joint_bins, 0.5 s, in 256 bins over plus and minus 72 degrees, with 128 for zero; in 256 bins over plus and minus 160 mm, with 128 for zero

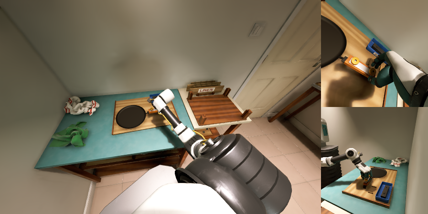R joints 13 23 95 7 -74 27, 503 -407 877, -1 0 -100, 91 -42 0, 33, tips 15 23 124, 24 70 125, 7 70 125, -10 40 66, -21 40 59. Torso joints 391. Base. Head -38 47. Camera 60 -54 1493, 53 -42 -74, -62 -79 1

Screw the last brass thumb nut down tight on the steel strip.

140 148 110 206 124 27 87 128 128 128 128 128 128 128 128 128 128 128 128 128 127 129 128 128 128 128 128 128
